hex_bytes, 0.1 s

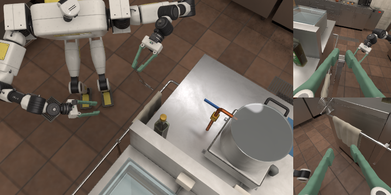R -259 1472 700, 83 49 26, 31 -1 -95, 45. L -20 1177 787, -54 37 -75, -81 0 58, 17. Camera 2390, 2 88 47, 100 -2 0

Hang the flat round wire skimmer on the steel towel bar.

8BA81877083D7BD7E5A237B087F8FA75A7E7843FFA
